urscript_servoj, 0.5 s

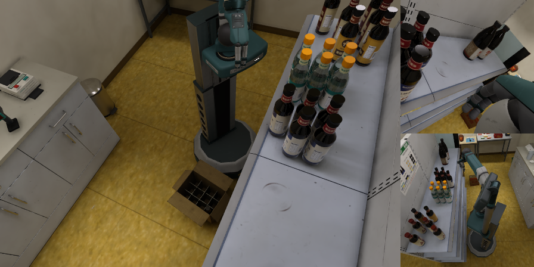R joints 33 -14 96 65 0, 404 -204 1544, -5 3 -100, 84 -54 -6, 54, tips 15 12 125, 21 81 126, 4 81 126. Torso joints 846. Base. Camera 900 -599 2104, -49 21 -85, 53 84 -10
servoj([0.5739, -0.2487, 1.6677, 1.1321, 0.0040])
rq_move(112)
set_thumb([0.015, 0.012, 0.125])
set_index([0.021, 0.081, 0.126])
set_middle([0.004, 0.081, 0.126])
set_torso([0.846])
set_base([0.000, 0.000, 0.0000])

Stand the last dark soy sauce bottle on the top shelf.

servoj([0.5741, -0.2461, 1.6560, 1.1414, 0.0037])
set_thumb([0.015, 0.013, 0.125])
set_index([0.021, 0.082, 0.125])
set_torso([0.806])
set_base([0.000, 0.000, 0.0001])
